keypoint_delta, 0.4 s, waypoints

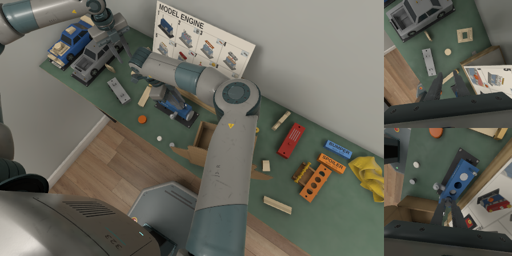R -99 738 383, 33 94 -9, 26 0 97, 21. L -327 656 568, 0 100 0, 82 0 58, 34. Base. Camera 1698, -6 94 35, 100 7 0

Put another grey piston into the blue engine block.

R500509500506500521496499481 L500500500501500499500500501 B500501500
